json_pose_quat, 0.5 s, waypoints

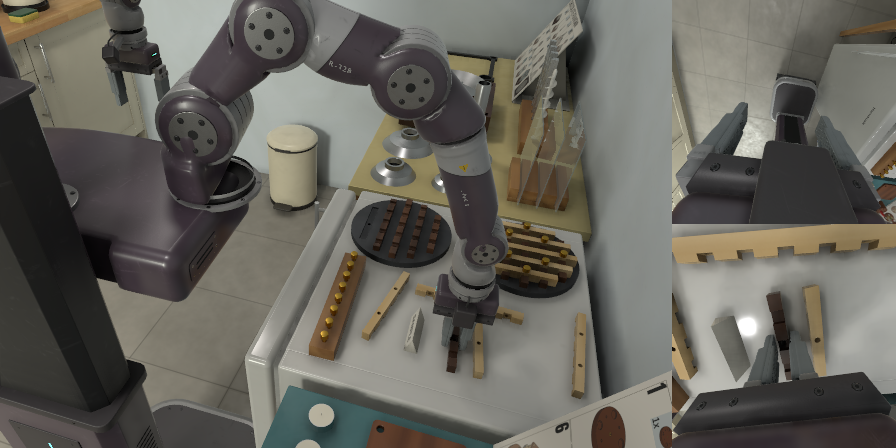R 126 -571 19, 0 0 -100, 2 -100 0, 19. L 387 147 231, 0 0 -100, 0 -100 0, 94. Base. Camera -475 -504 704, 76 19 -62, 27 -96 3
{"right": {"position": [0.126, -0.571, 0.019], "rotation": [0.001, -1.000, -0.012, -0.001], "gripper": 0.019}, "left": {"position": [0.387, 0.147, 0.231], "rotation": [0.000, -1.000, 0.000, 0.000], "gripper": 0.094}, "base": [0.000, 0.000, 0.000]}

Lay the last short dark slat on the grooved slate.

{"right": {"position": [0.128, -0.571, 0.038], "rotation": [0.000, -1.000, -0.012, -0.001], "gripper": 0.000}}
